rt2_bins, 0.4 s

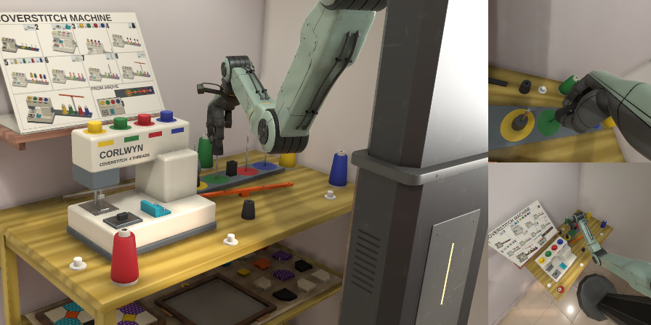R 735 -201 146, -2 1 -100, 92 -39 -2, 21, tips 18 34 149, 31 72 150, 8 76 150, -13 52 67. Base. Camera -598 759 615, 74 -60 -31, -61 -79 6

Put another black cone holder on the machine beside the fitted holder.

0 127 128 78 128 128 128 241 128 128 128 128 128 128 128 128 128 128 128 128 128 128 128
